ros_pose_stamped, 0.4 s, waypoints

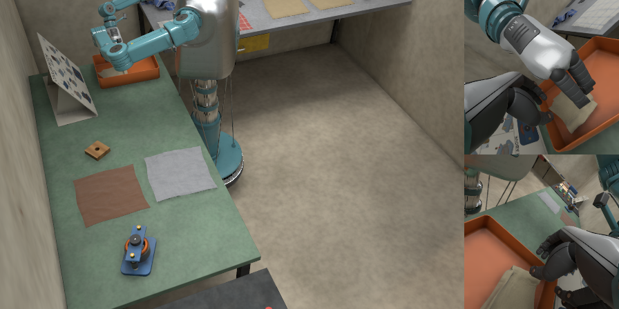R 437 30 153, 0 0 -100, -47 88 0, 28, tips 15 25 124, 21 69 126, 4 68 125. L 504 64 153, 0 0 -100, -47 88 0, 28, tips 15 -25 125, 21 -68 125, 4 -68 125. Base. Camera -301 1908 1512, 5 -68 -73, -99 -11 3
right_pose: {position: {x: 0.4367, y: 0.0301, z: 0.1531}, orientation: {x: 0.240, y: -0.971, z: 0.001, w: 0.001}}
right_gripper: {position: 0.0285}
right_thumb: {thumb_x: 0.0150, thumb_y: 0.0250, thumb_z: 0.1242}
right_index: {index_x: 0.0210, index_y: 0.0686, index_z: 0.1257}
right_middle: {middle_x: 0.0042, middle_y: 0.0682, middle_z: 0.1250}
left_pose: {position: {x: 0.5039, y: 0.0639, z: 0.1534}, orientation: {x: -0.243, y: 0.970, z: 0.000, w: 0.001}}
left_gripper: {position: 0.0282}
left_thumb: {thumb_x: 0.0148, thumb_y: -0.0249, thumb_z: 0.1246}
left_index: {index_x: 0.0212, index_y: -0.0680, index_z: 0.1252}
left_middle: {middle_x: 0.0040, middle_y: -0.0681, middle_z: 0.1255}
base: {forward: 0.0000, left: 0.0000, turn_left: 0.000}

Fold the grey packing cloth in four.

right_pose: {position: {x: 0.4375, y: 0.0306, z: 0.1624}, orientation: {x: 0.240, y: -0.971, z: 0.001, w: 0.001}}
right_thumb: {thumb_x: 0.0148, thumb_y: 0.0251, thumb_z: 0.1240}
right_index: {index_x: 0.0211, index_y: 0.0694, index_z: 0.1250}
right_middle: {middle_x: 0.0043, middle_y: 0.0682, middle_z: 0.1250}
left_pose: {position: {x: 0.5038, y: 0.0639, z: 0.1624}, orientation: {x: -0.243, y: 0.970, z: 0.001, w: 0.000}}
left_gripper: {position: 0.0281}
left_thumb: {thumb_x: 0.0146, thumb_y: -0.0244, thumb_z: 0.1244}
left_index: {index_x: 0.0213, index_y: -0.0680, index_z: 0.1251}
left_middle: {middle_x: 0.0041, middle_y: -0.0680, middle_z: 0.1255}
base: {forward: -0.0003, left: 0.0003, turn_left: 0.000}
